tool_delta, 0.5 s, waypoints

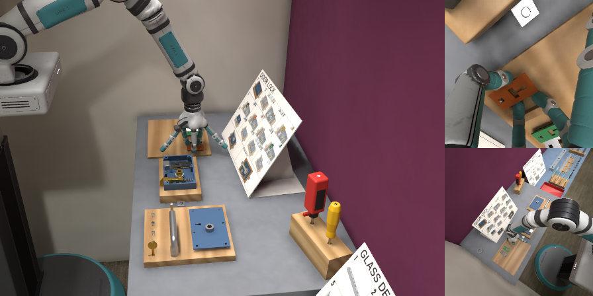R -91 869 1473, 0 100 0, -12 0 99, 37, tips 0 -26 147, 112 -36 130, 16 22 147, -16 21 147, -113 -37 129. Base. Camera 1713, 1 51 86, 100 -2 0

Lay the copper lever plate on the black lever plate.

R500500500500500500478t500522487i492503506m489484490r511484490l508502507 B500500500
